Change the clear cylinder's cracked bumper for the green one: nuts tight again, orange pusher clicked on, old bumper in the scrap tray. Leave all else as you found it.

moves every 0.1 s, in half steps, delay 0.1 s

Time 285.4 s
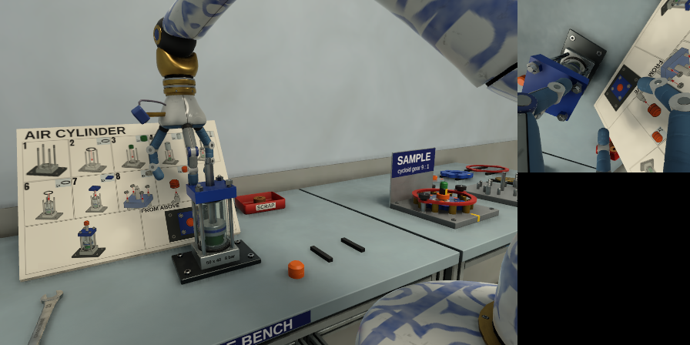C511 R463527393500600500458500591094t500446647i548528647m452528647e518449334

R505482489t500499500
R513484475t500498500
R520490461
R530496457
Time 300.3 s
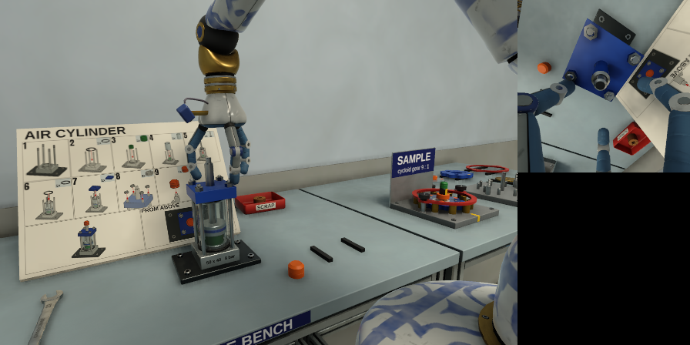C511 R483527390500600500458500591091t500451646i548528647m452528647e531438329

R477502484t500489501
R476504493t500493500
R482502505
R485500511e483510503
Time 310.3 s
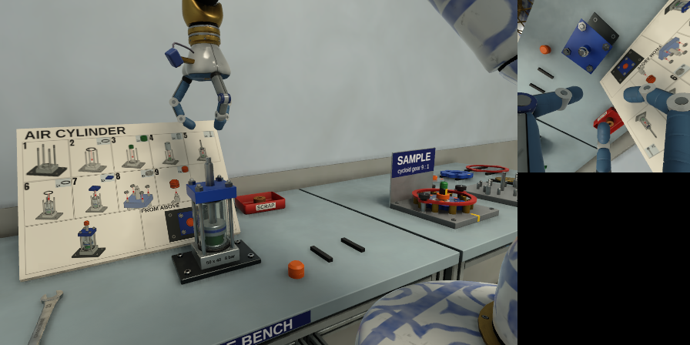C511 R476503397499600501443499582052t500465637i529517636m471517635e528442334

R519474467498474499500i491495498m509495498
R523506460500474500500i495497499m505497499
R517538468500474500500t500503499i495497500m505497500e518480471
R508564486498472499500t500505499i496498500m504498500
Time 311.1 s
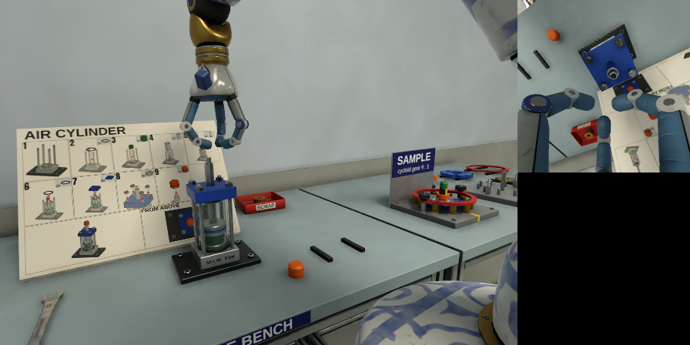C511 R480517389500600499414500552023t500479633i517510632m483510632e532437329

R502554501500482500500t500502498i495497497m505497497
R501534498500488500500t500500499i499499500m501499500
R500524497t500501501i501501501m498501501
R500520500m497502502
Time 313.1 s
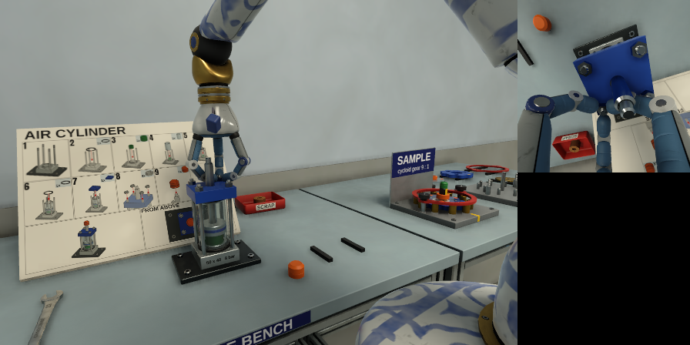C511 R480532389500600500409500541012t500487630i510505631m486509632e530440332

R503502500500504500500
R503502500500522500500
R504502501498546499500
R503502500498570499500m518488485
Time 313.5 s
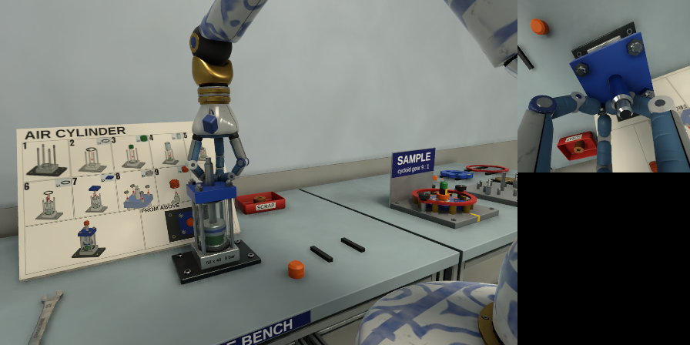C511 R480532389499600500414499550011t500487630i510505631m486510632e530440332

R503502500498586499500i484491486
R504502498500584500500
R504502498500574500500i483492486m514483485
R504502498500554500500m511481486
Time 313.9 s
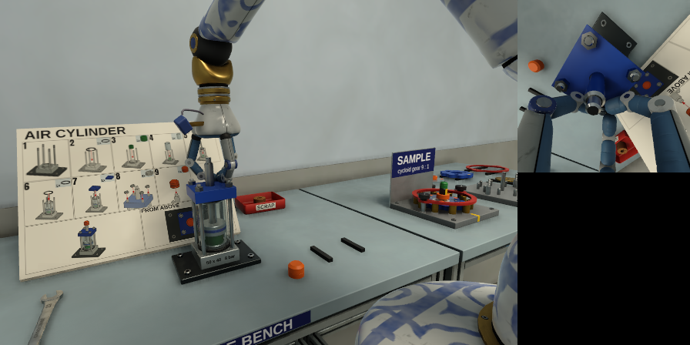C511 R480532390499600500453500588011t500486631i510505631m491514632e528440330

R504500498498536499500
R504500498498518499500m509479487
hold
Rt500512492i484493487m507478486
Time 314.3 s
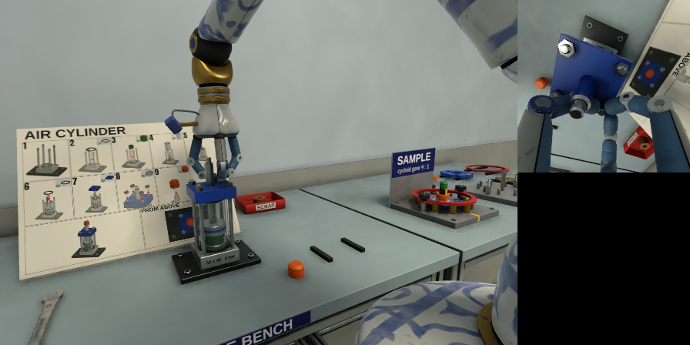C511 R480532390500600500473500596011t500486631i510504631m493514631e527440329

hold
Rt500509494i487495491m507483489
Rt500503498i496498497m503495497
R505498496t500499500i501500500m500501500
Rt500498500m499501500
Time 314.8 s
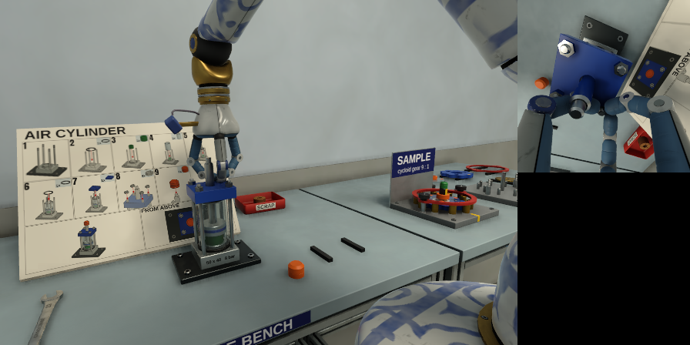C511 R480532390500600500473500596011t500486631i510505631m493514631e527440329

R504496498500502500500t500497500i502501500m497501500
Rt500497500m496500500
Ri502501499m496500500
Rm498501500
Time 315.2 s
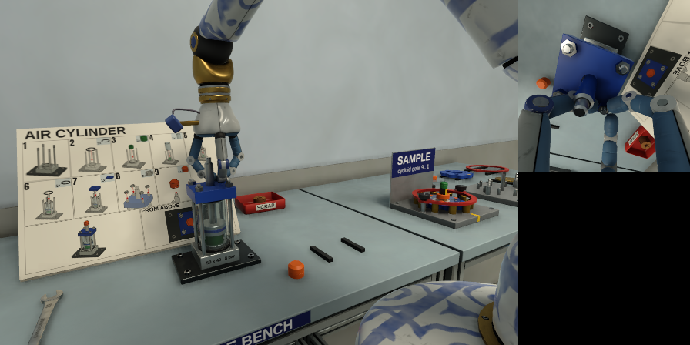C511 R480531389500600500474500597016t500483631i512506632m491516631e527440329

R500500500i501500499
R500500500500494500500i501500500m499500500
R500500500500458500500t500499501i502502501m497496501
R500500500500420500500i502502502m496495501
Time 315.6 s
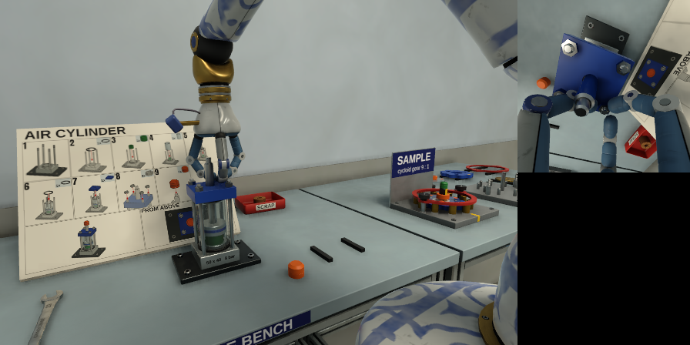C511 R480531389500600500473500596019t500482631i514507631m489517632e527440329

R502500501502400501500m496495501e509498509
R500500500502402501500t500500501
R500502500500424500500i501501500
R500504500500450500500
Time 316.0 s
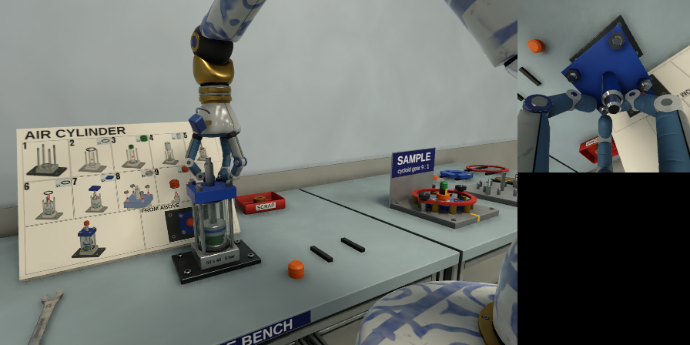C511 R480531389499600500421500561020t500482632i515509632m485510632e529440330

R500504500500476500500
Rt500499501
Ri502500501
hold
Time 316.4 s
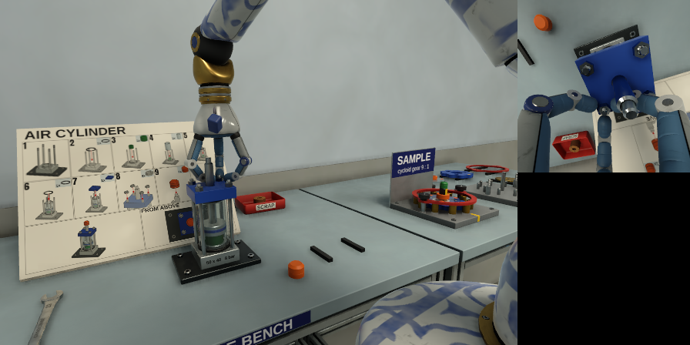C511 R480532389500600500409500541020t500482631i515509631m484510633e530440332

Rt500501501i500499501m502498500
Rt500504501i497498501m504497500
Rm504497500
Rt500499501i497498501m500499500
Ri496498501
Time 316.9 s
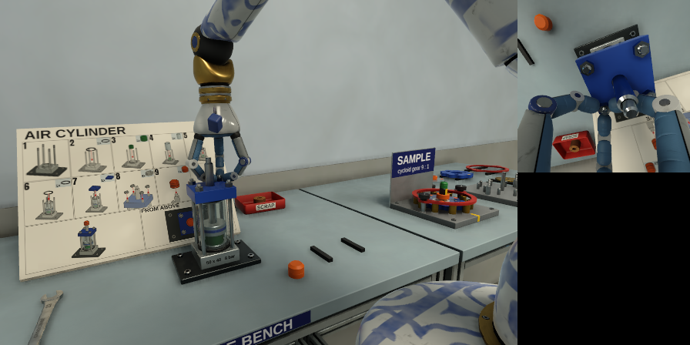C511 R480532389499600500409500541014t500486632i513508632m486509633e530440332

Rt500501499i497499498m504497497
Rt500508496i491495493m512493492
Rt500513492i485492487m518489485
R501502498500504500500t500512492i484491486m520488483
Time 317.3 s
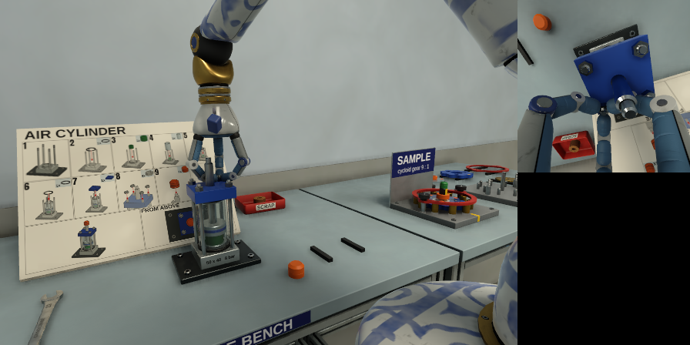C511 R480532389499600500409500541012t500487631i512506631m487508633e530440332

R501502498500520500500
R501502498498538499500
R501502498498558499500
R501502498498570499500i482492486
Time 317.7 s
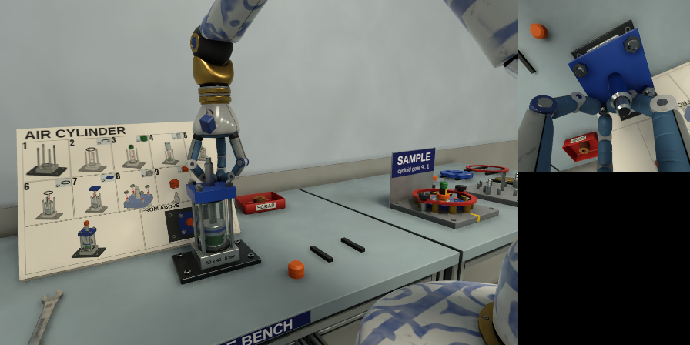C511 R480532390500600500417500556012t500487631i513505631m488510633e529440331

R500502497500570500500m517485484
R500502497500560500500
R501502498500544500500i480495486m514481484
R501502498498530499500
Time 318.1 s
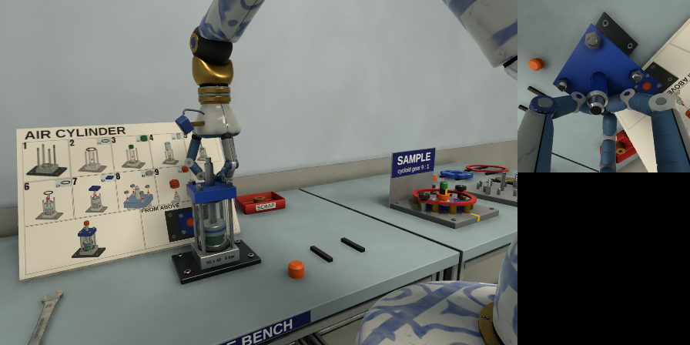C511 R480532389500600500449500586012t500487631i513503631m491514632e528440330

R501502498500516500500i481497487m512478485
hold
Ri481498487m511477484
hold
